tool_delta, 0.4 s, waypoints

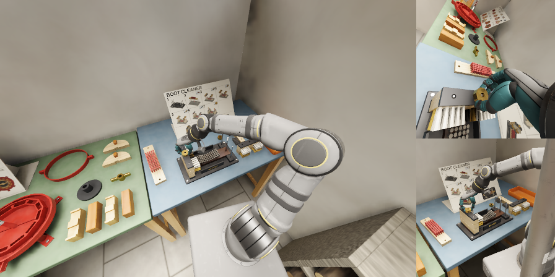R -106 515 385, 0 100 0, -98 0 20, 23, tips 11 21 104, 20 57 105, 4 56 106. Base. Camera 658, 0 74 68, 100 0 0

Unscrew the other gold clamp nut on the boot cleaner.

R502501502500501378486t503519494i499489497m501492496 B501500500
